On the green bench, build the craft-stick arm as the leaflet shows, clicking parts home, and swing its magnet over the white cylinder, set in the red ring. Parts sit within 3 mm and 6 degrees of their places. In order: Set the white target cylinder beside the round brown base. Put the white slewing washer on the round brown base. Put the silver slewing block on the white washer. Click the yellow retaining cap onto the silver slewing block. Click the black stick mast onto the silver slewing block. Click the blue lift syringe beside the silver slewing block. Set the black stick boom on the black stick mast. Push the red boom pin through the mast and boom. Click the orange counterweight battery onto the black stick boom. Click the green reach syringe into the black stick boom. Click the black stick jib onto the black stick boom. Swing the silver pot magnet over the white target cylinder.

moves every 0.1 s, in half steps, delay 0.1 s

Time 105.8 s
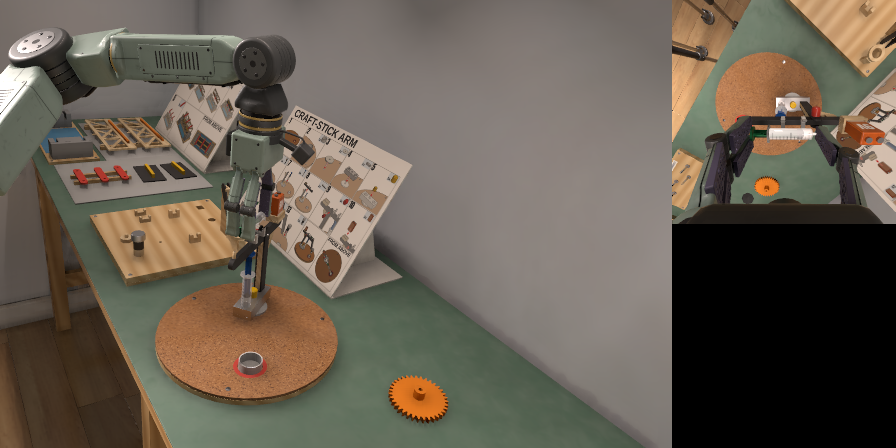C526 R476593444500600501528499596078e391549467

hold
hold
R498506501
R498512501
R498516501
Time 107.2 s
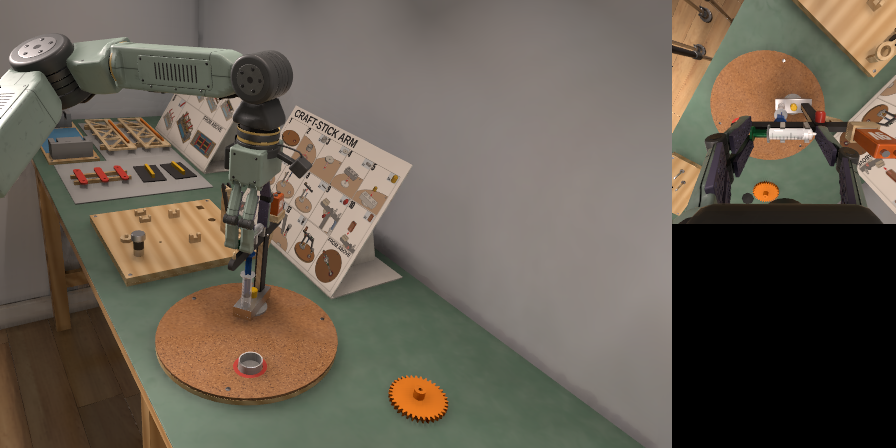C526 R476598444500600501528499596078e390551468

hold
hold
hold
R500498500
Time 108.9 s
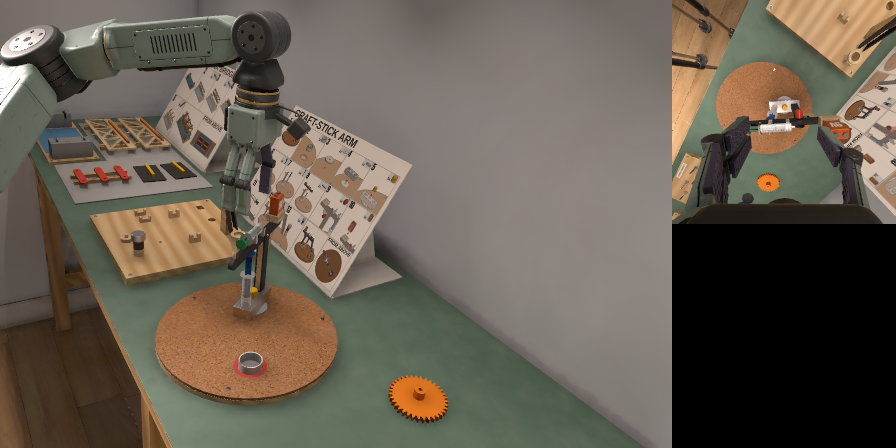C526 R473585453500600500537500593081e387549467

R468514596500526500460
R469524595500526500465
R469530595503526501500e472516504
R470532592503524501500e472502497
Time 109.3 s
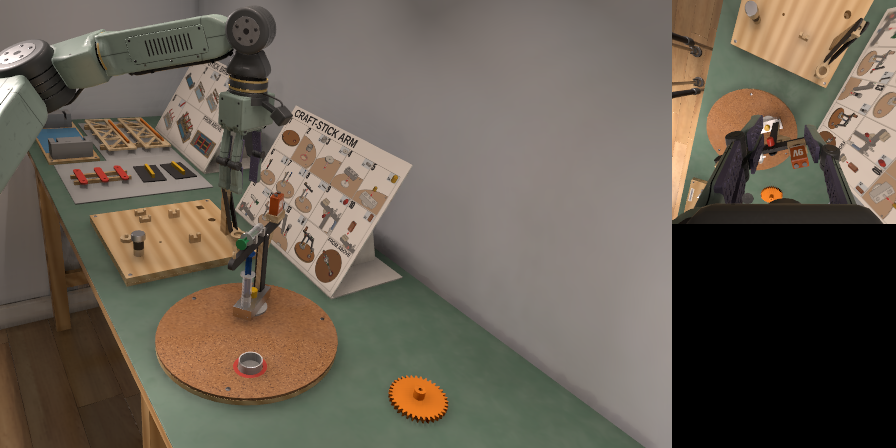C526 R466587473500600499553501585047e381556470

R469532595502524499500e477510501
R470534592500526500500
R469538595502526499500
R472538591503524501500e492514503
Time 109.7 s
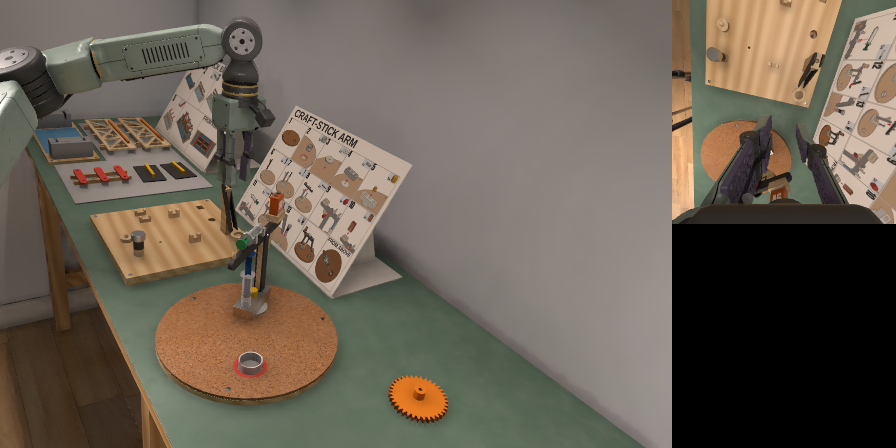C526 R460594493500600499568501573030e376559470

R473534585503524501500e496498498
R478522568502520499500e500498500
R484514549502514499500
R492508527
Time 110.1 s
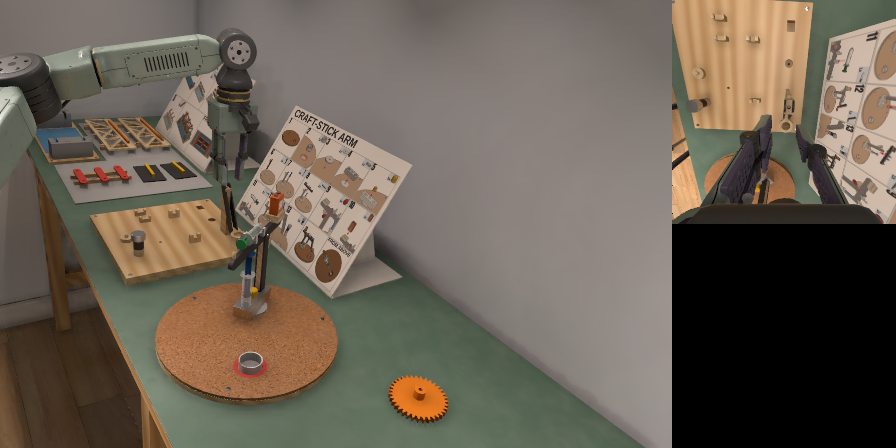C526 R454601510500600499580500561030e376561471

hold
hold
hold
hold
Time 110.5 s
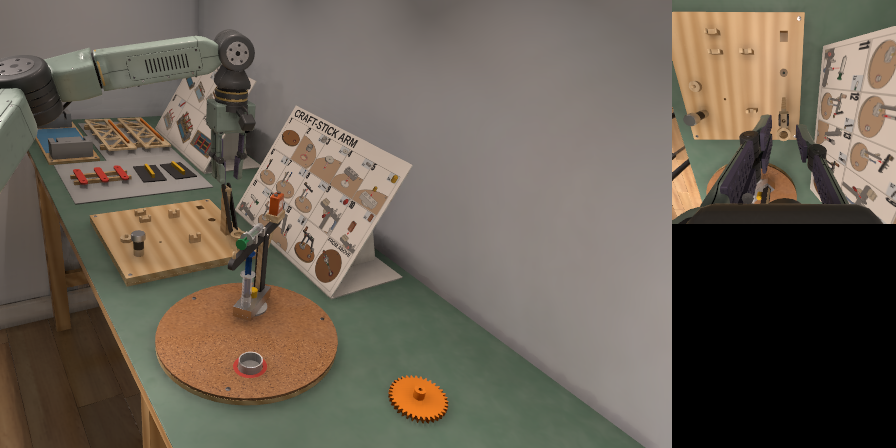C526 R453602513500600500581500558030e376561471

hold
R502520499500500500494
R502540499
R500550500
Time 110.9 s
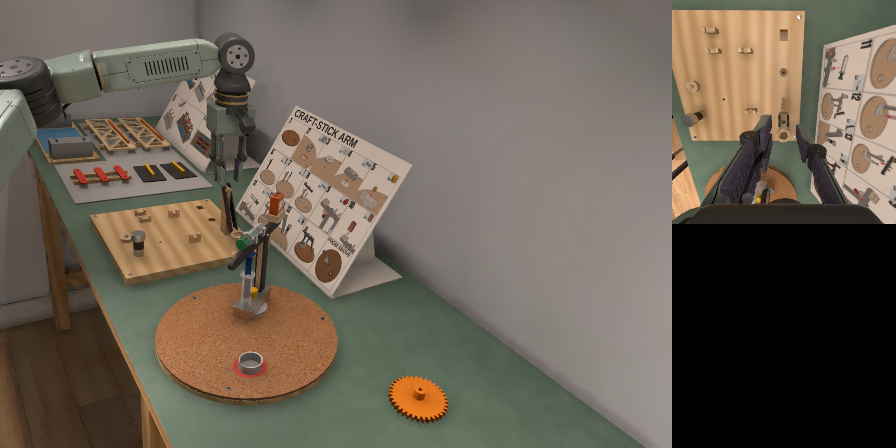C526 R453604513500600500581500558029e376562471

R500544500
R500526500
hold
hold
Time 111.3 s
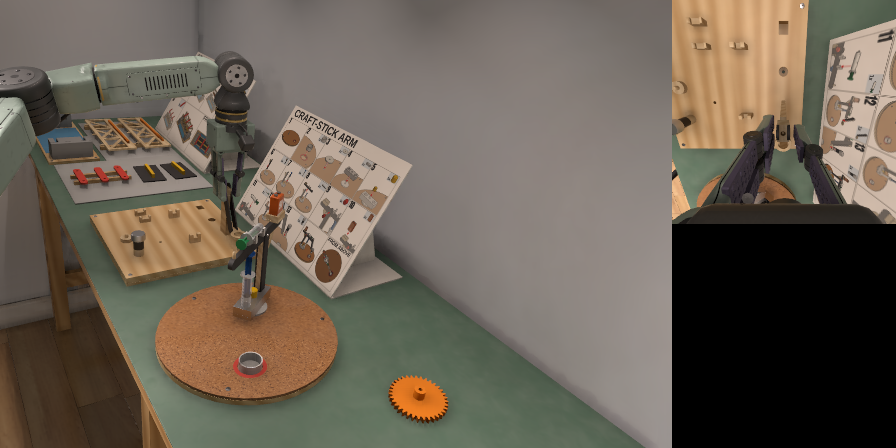C526 R453612513500600500581500558024e374566472

hold
R500500500500500500483
hold
hold
hold
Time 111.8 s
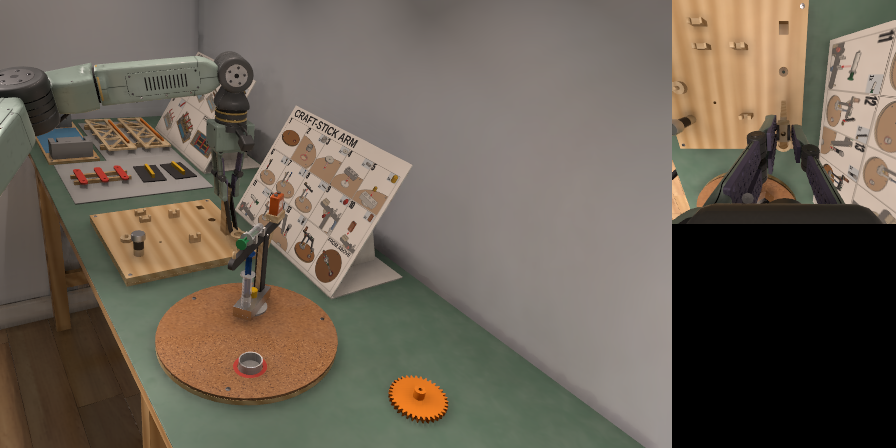C526 R453612513500600500581500558015e374566472

hold
hold
R500492500
R500476500
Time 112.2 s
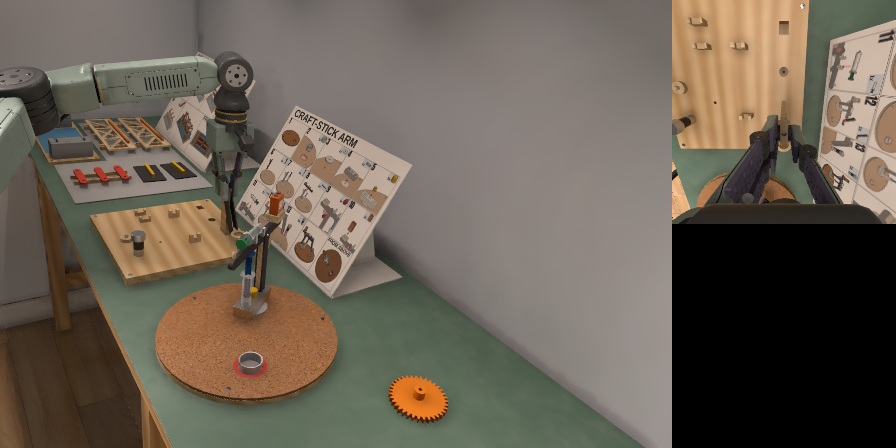C526 R453612513500600500581500558014e374566472

R500456500
R500442500
R500442500
R500454500
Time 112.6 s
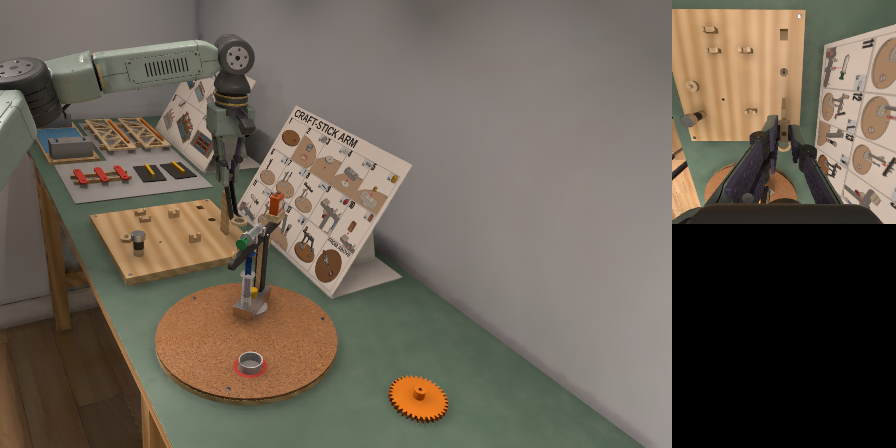C526 R453602513500600500581500558014e376562471

R500472500
R500488500
hold
hold
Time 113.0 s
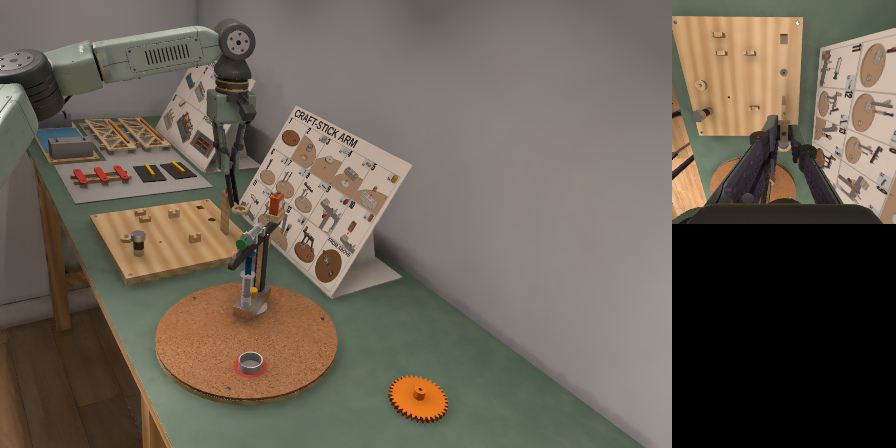C526 R453597513500600500581500558014e377559470

R500500500
R501500497
R496498479500506500500
R490494456500512500500
R488486428500520500500
R490480408497526499500
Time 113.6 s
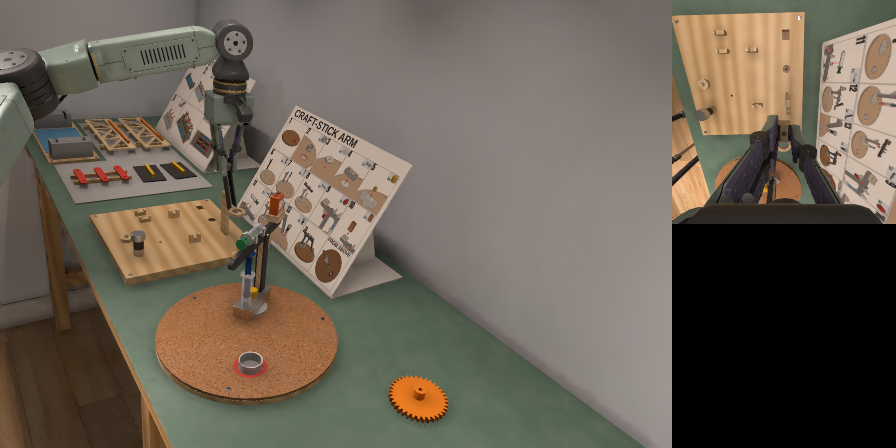C526 R452596509500600501584499555014e374558470

R490474398498530501500
R494470393498532501500
R501468393497532499500
R507466395497532499500
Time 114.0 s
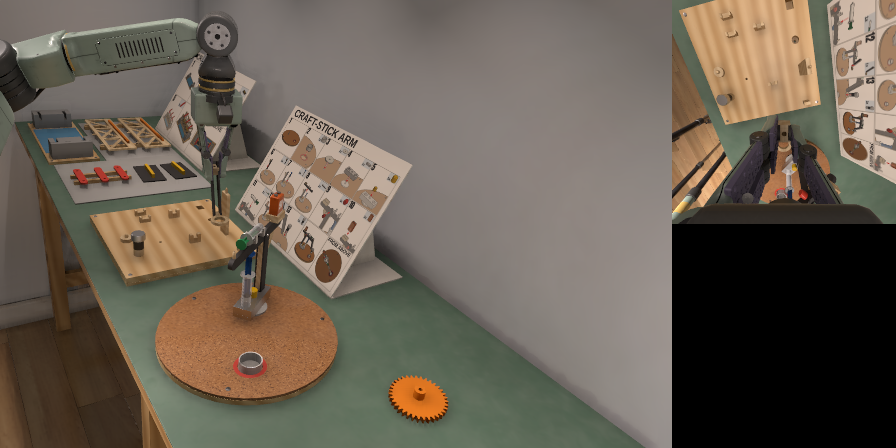C526 R450591488500600501593499536014e366556467

R512466396498532501500
R519468399498532501500
R526470399497532499500
R532470397497532499500
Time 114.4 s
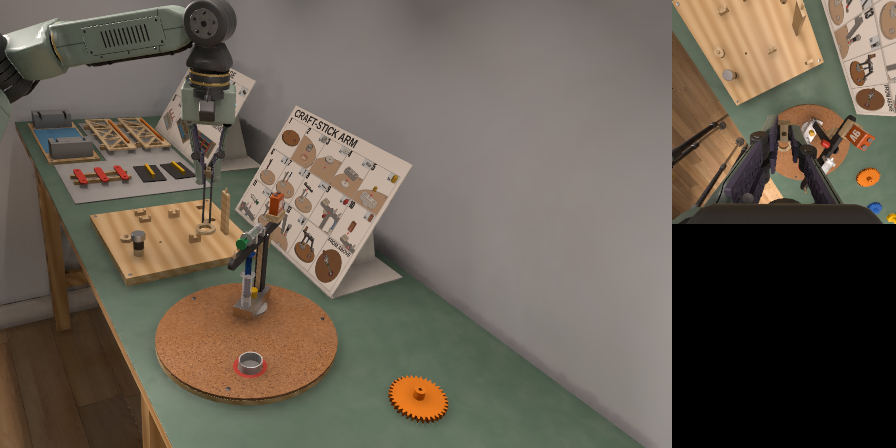C526 R453584466501600501599499514014e367552466

R539474400498532501500
R544480401498534501500
R548494406498532501500
R552506408497530499500
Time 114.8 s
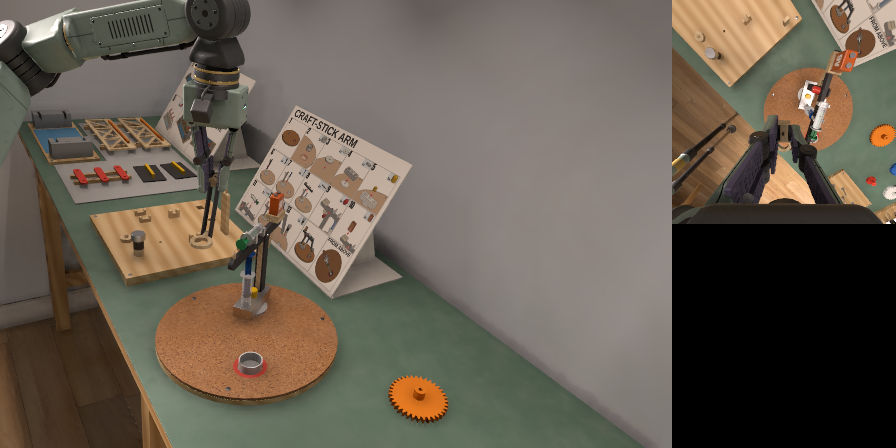C526 R460579445501600501600500490014e377548466

R545528427499524498500e558496500
R534546451499516498500
R519554475499508498500
R508552490499504498500
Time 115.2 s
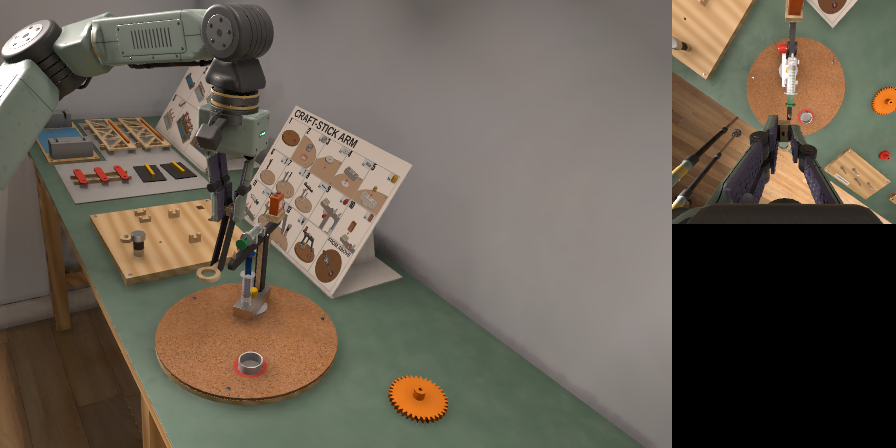C526 R470584429500600500596500473014e390547466

R502532499
R500510500
hold
hold
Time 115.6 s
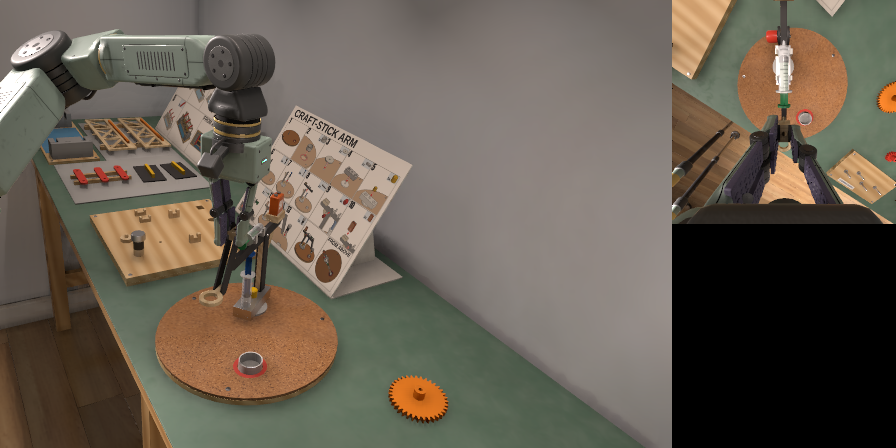C526 R471591428501600500596499471014e391550467

R500504500
R502508499503498501500
hold
hold
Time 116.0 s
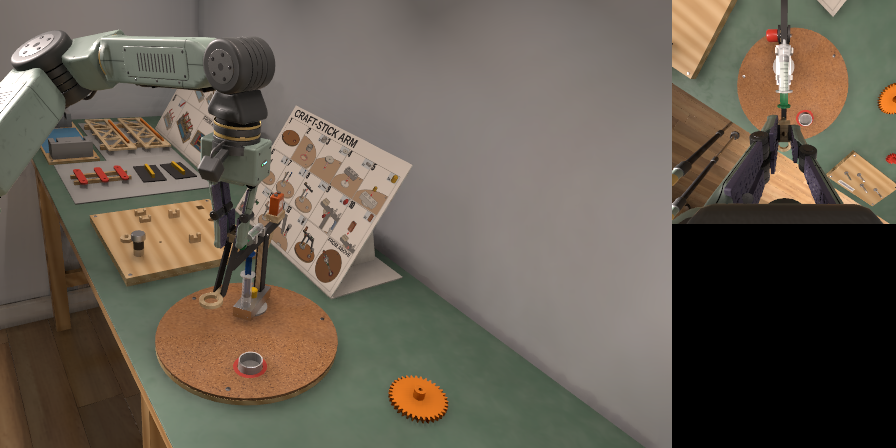C526 R471592428501600501596499472014e391550467

hold
R499502503
R499504503497500499500
hold
hold
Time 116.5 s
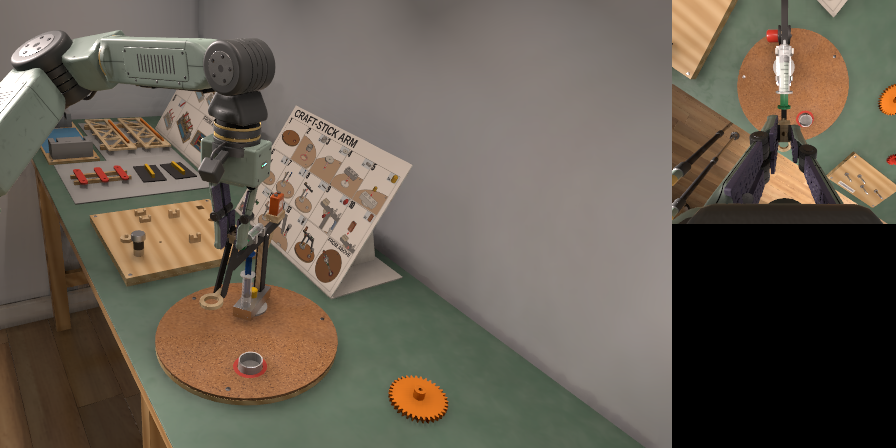C526 R471593428501600500596499472014e391550468

hold
R502500499
R502502499501500502500
hold
hold
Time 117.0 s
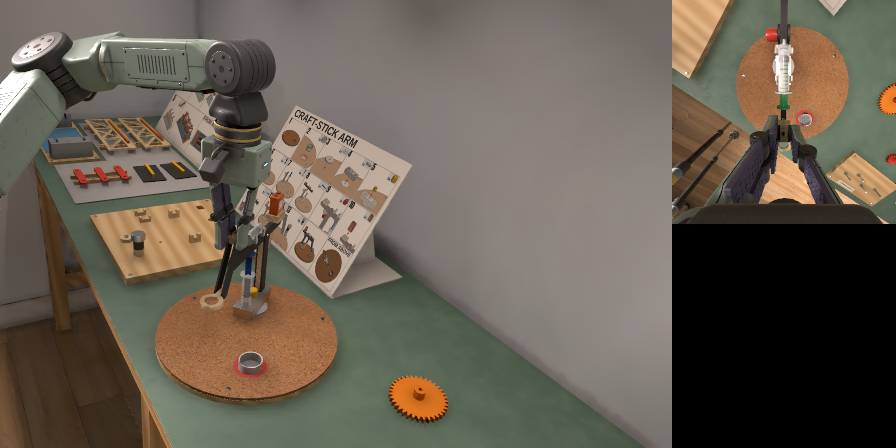C526 R471593428501600500596499472014e392550468

hold
hold
R498500501497500499500
hold
hold
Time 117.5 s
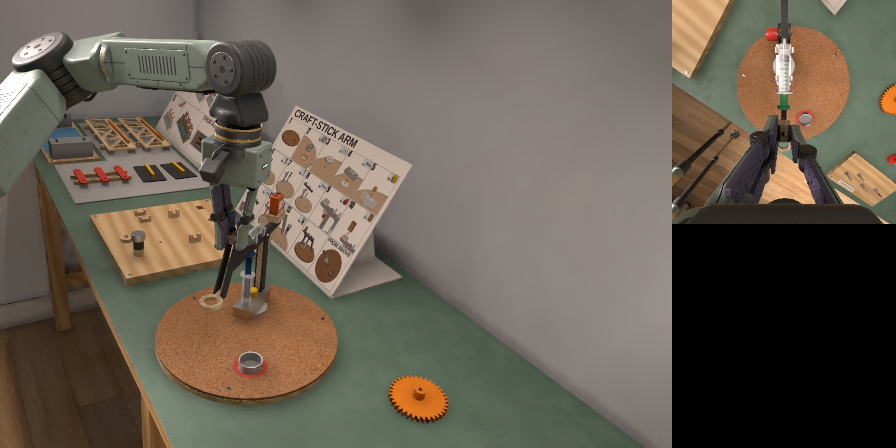C526 R471593428501600499596499472014e391551468

hold
hold
R500500500499500498500
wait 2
R500512500
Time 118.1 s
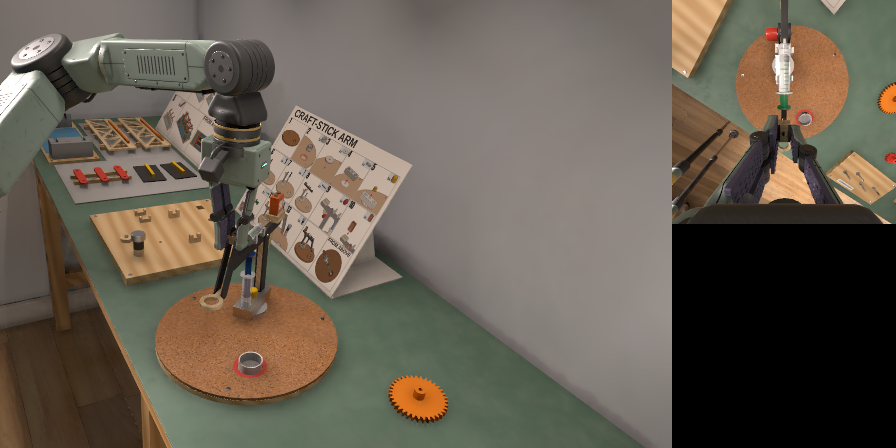C526 R471593428502600498596498472014e391551468

R500522500
R500518500
hold
hold
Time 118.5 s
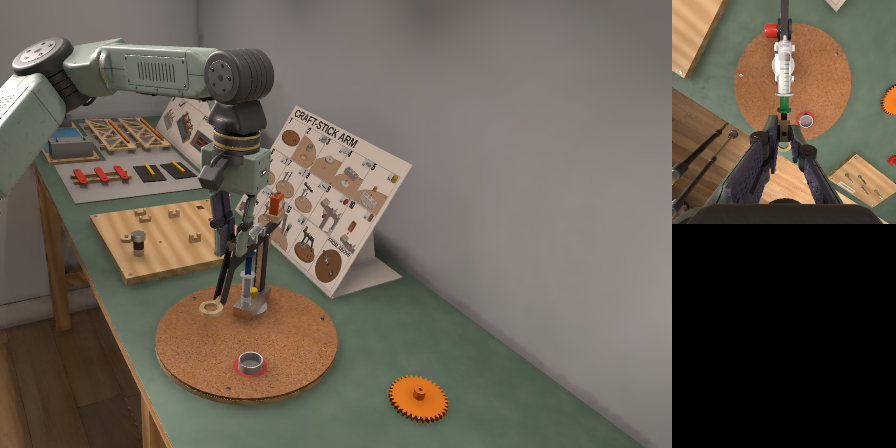C526 R471596428502600498596498472014e391553469

R500500500
R500502500
R500514500
R500524500
R500526500
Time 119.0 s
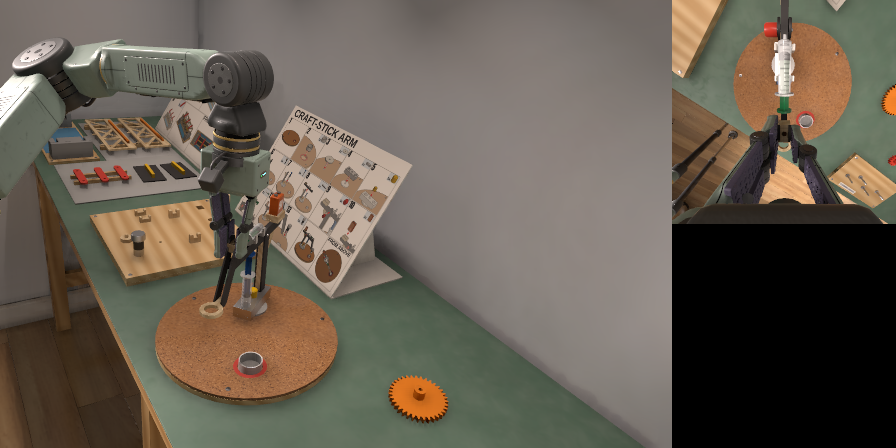C526 R471597428502600498596498472014e391553469

R500520500
hold
R501506502
hold
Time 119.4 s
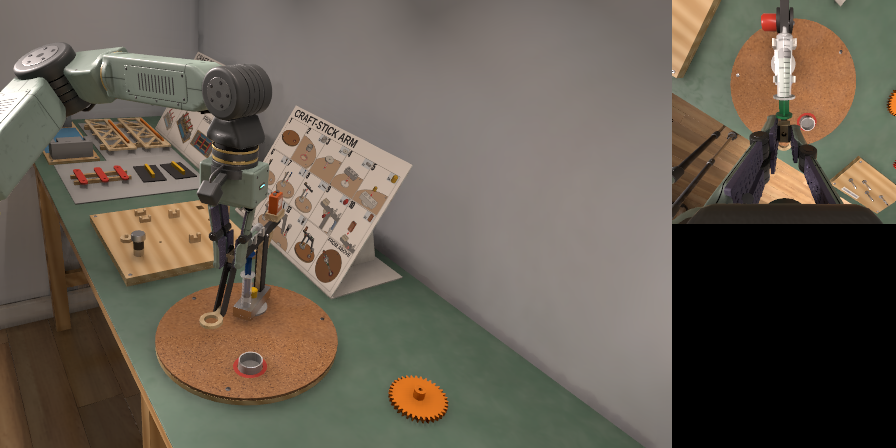C526 R471601428502600499596498472014e391555469

hold
R500498500
R500492500
hold
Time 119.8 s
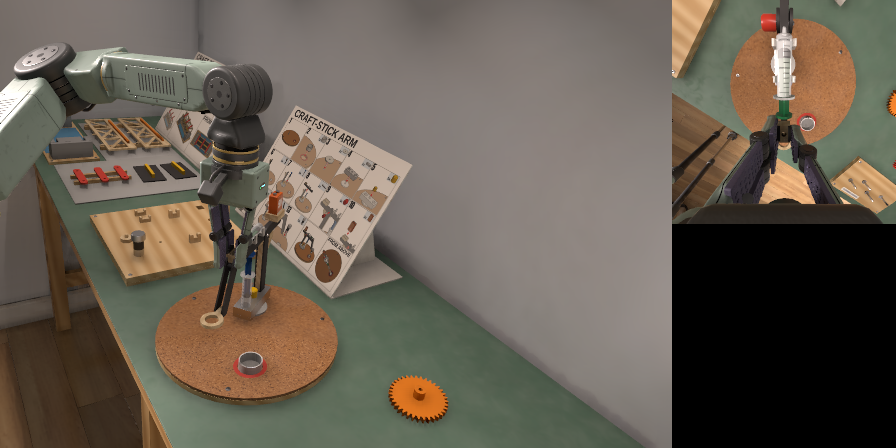C526 R471601428502600499596498472014e391555469

hold
hold
R501498502502500499514
hold
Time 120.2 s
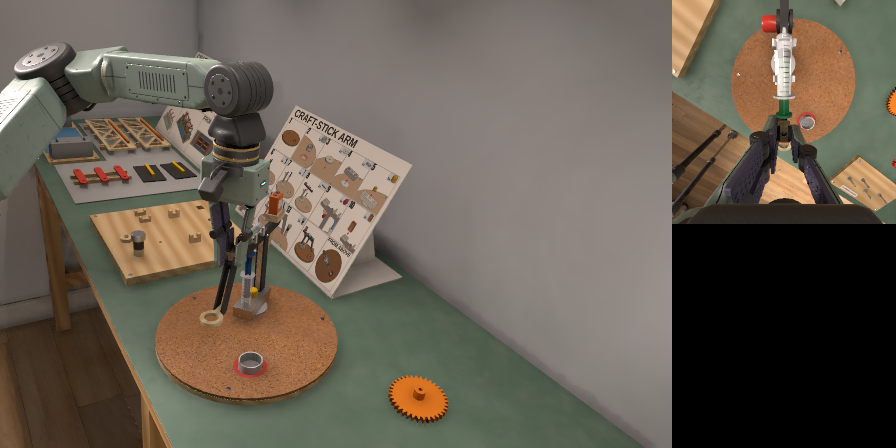C526 R471600428501600498596498472014e391555469

R500498500
hold
hold
hold
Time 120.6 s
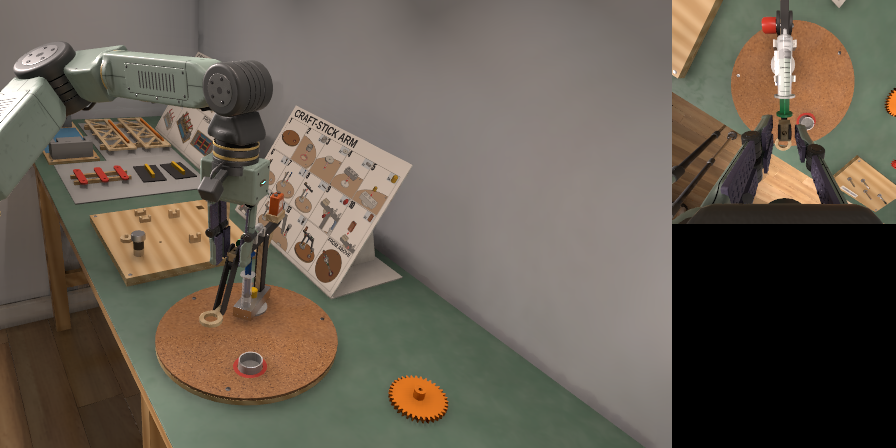C526 R471600428502600499596498472028e391554469

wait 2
R500476500
R498452501
R489444509
R478450522501500502515
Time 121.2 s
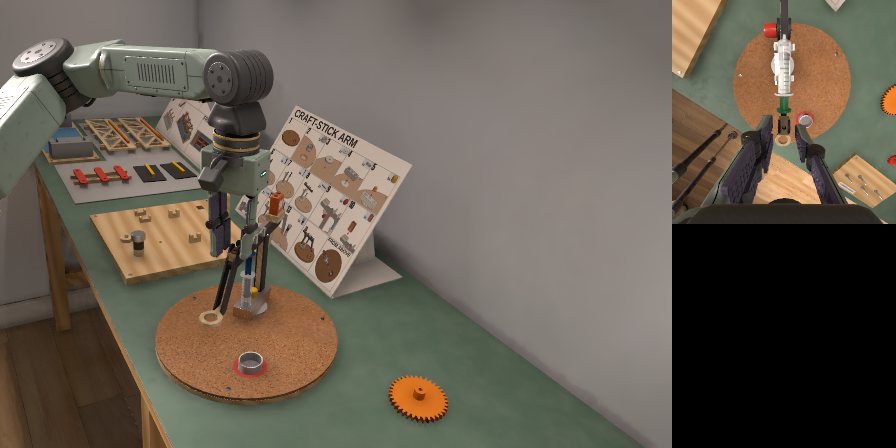C526 R471595428502600499596498472028e391552468

R458462542
R439480557e429512502
R428498569e415526502
R428510572e412528498
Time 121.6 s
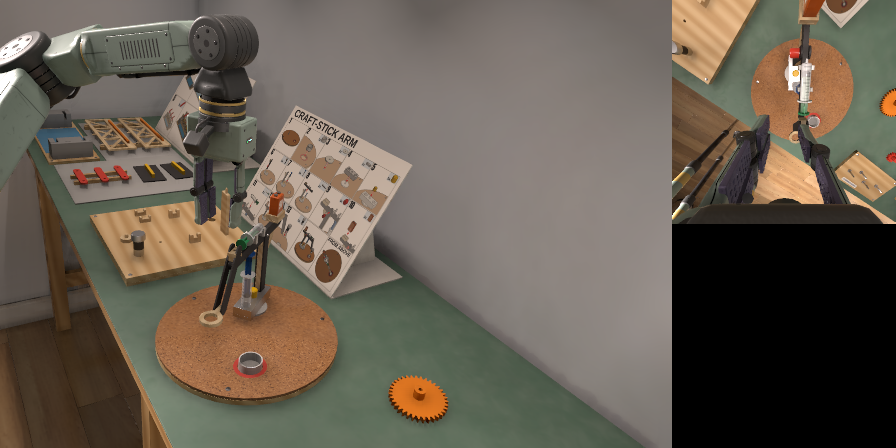C526 R462587436502600499596498472040e381552468

R428522572e405512484
R427528570e406512478
R426536569e412512472
R432540567501500502500e420510469
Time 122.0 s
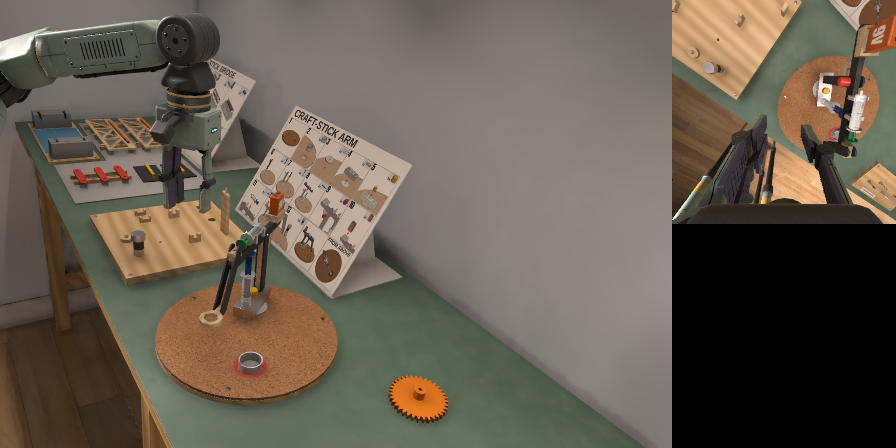C526 R447591451501600499596498472043e361556466

R435544565e428516471
R432548564e431508464
R436554562501500502500e437512467
R439558560
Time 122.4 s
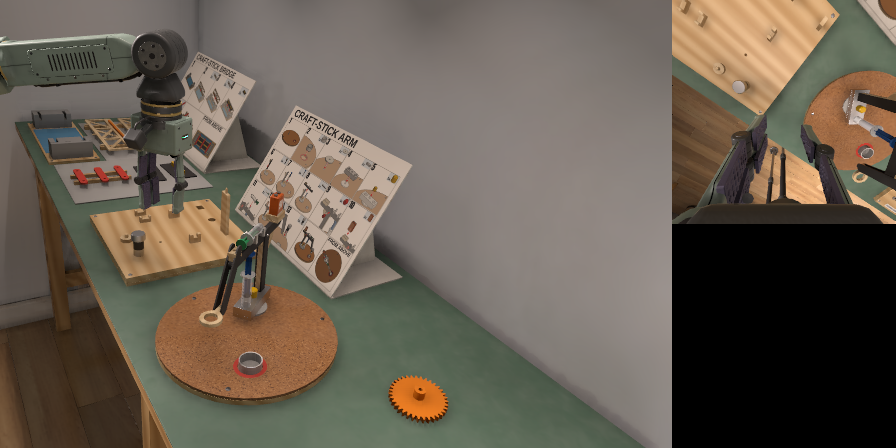C526 R432600465501600499596499472043e344560459

R444564557503500501500
R448568552
R461556535
R475542524
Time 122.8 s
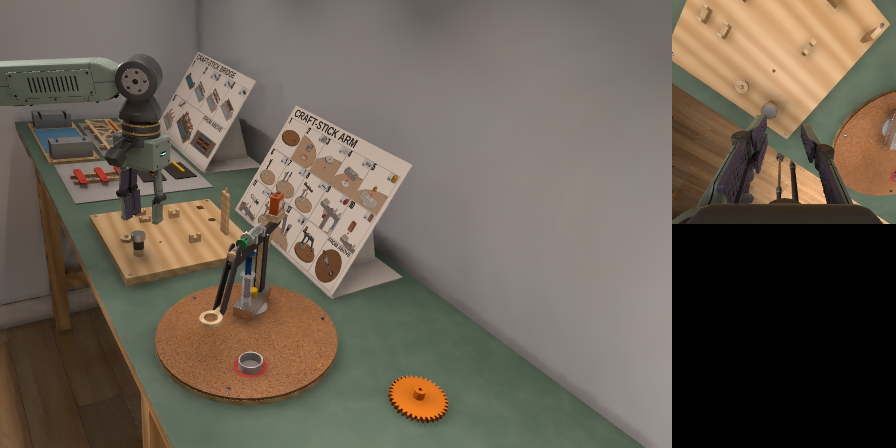C526 R420614478501600500596499472043e334568455

R487524513
hold
hold
hold
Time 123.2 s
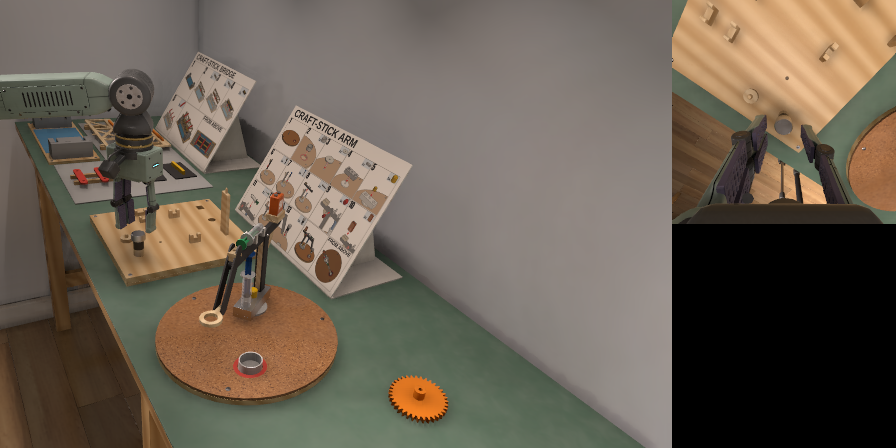C526 R416620481500600500596499472043e331572454

hold
R500512500500500500494
R500524500
R500530500
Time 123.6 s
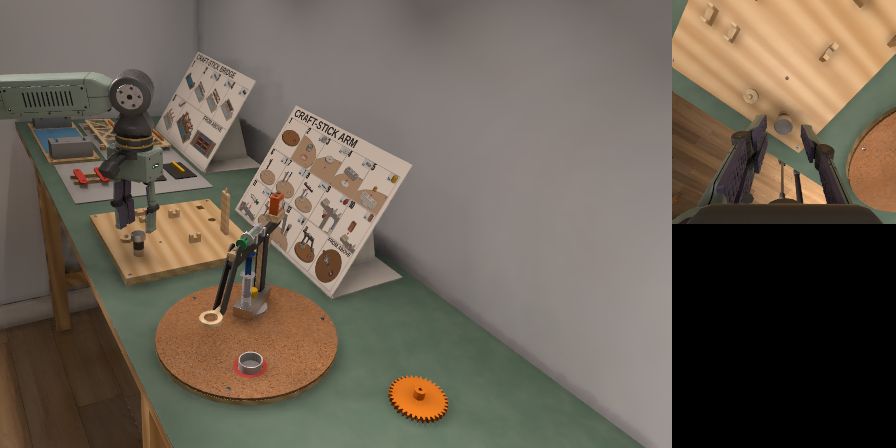C526 R416620481500600500596500472043e331572454

R500526500
R500514500
R500504500
hold
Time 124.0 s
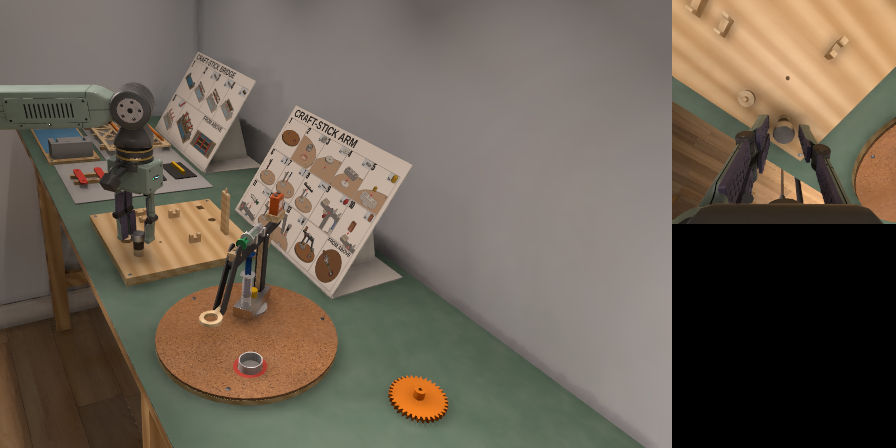C526 R416626481500600500596500472037e331575454

hold
R500500500500500500480
hold
hold
hold
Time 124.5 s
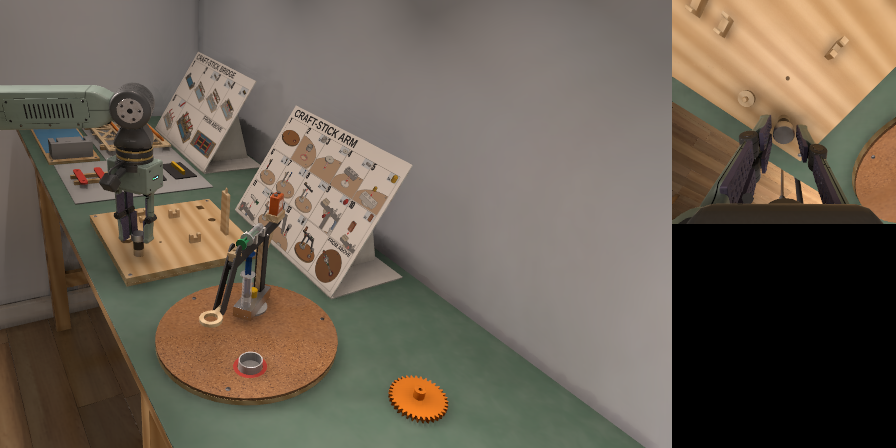C526 R416626481500600500596500472028e331575454

hold
hold
R500488500
R500464500
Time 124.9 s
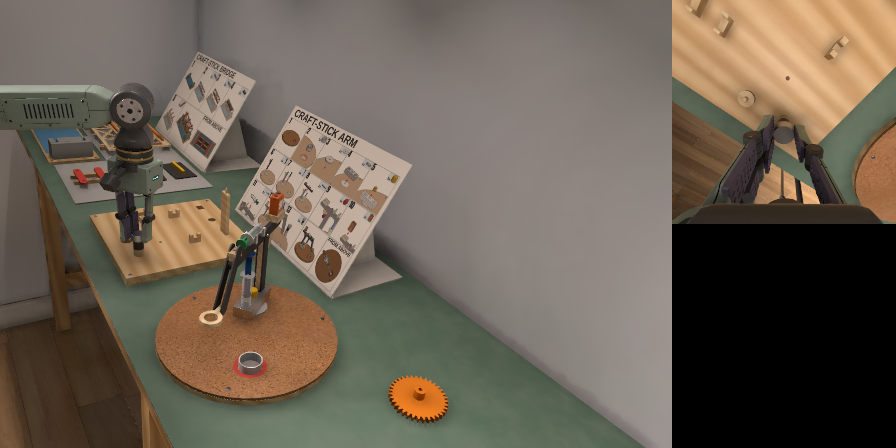C526 R416625481500600500596500472025e331575454

R500448500
R500450500
R500464500
R500482500
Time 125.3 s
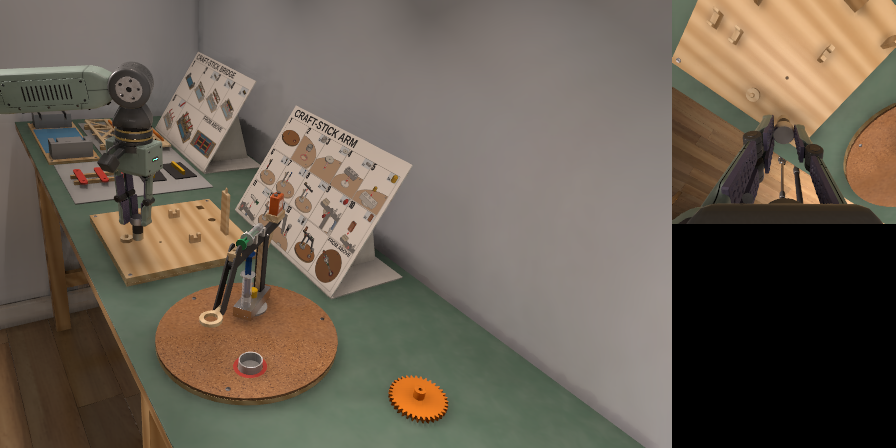C526 R416616481500600500596500472025e331570453

hold
R500500500
hold
R508498490
R521492474
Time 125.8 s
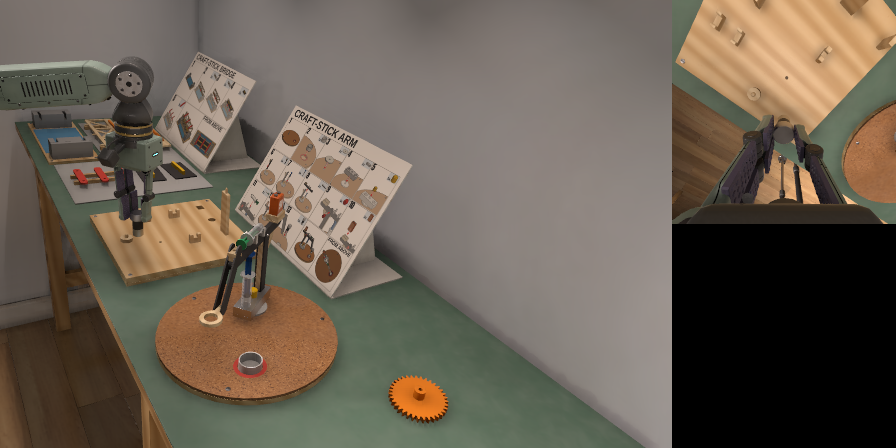C526 R416614481500600500596500472025e332569453

R537484451500502500500
R552476430500504500500
R562472416
R563468415500502500500e552456521
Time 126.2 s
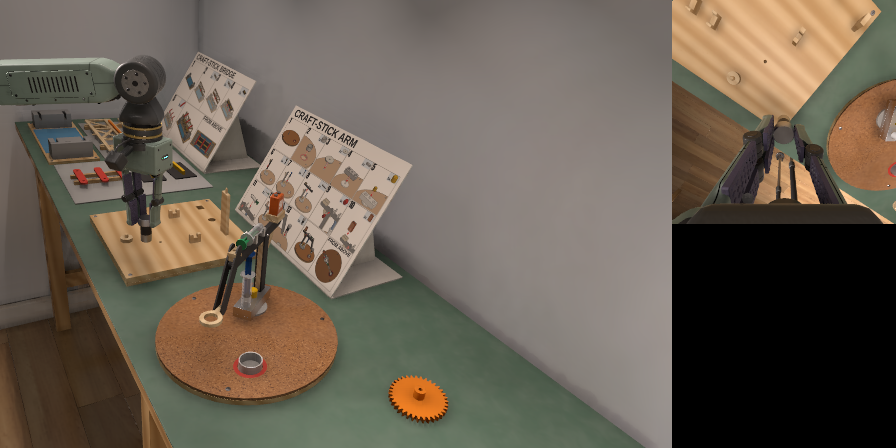C526 R425610469500600501595500470025e336566456

R567466412497504499500e559452521
R566466411497504499500
R567468412499504498500
R566470411
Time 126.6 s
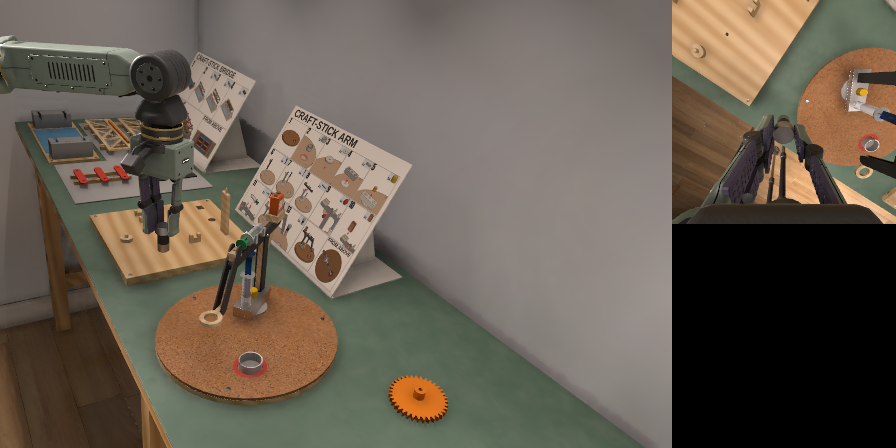C526 R439603450500600500595500468025e348556460

R566472411499504498500e595484528
R567474410e604492530
R570478410497504499500e617500528
R569484409e619494517
